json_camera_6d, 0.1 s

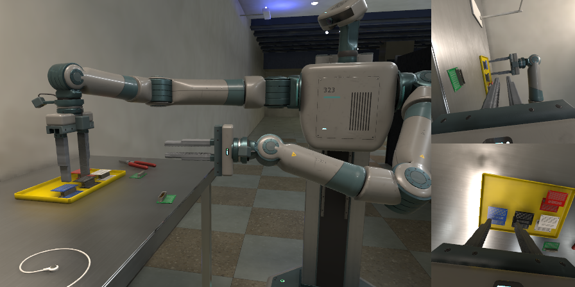R -383 82 819, 1 99 17, 21 -17 96, 67. L -120 15 786, -100 -1 8, 0 -99 -17, 19. Camera 274, 0 -99 -17
{"right": {"position": [-0.383, 0.082, 0.819], "rotation": [-0.977, -0.027, 0.209, 0.211, -0.166, 0.963], "gripper": 0.067}, "left": {"position": [-0.120, 0.015, 0.786], "rotation": [-0.081, 0.165, -0.983, -0.002, -0.986, -0.165], "gripper": 0.019}}

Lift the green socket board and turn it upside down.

{"right": {"position": [-0.344, 0.068, 0.869], "rotation": [-0.981, -0.023, 0.193, 0.194, -0.168, 0.967], "gripper": 0.067}, "left": {"position": [-0.100, 0.001, 0.847], "rotation": [-0.176, 0.164, -0.971, -0.003, -0.986, -0.166], "gripper": 0.019}}
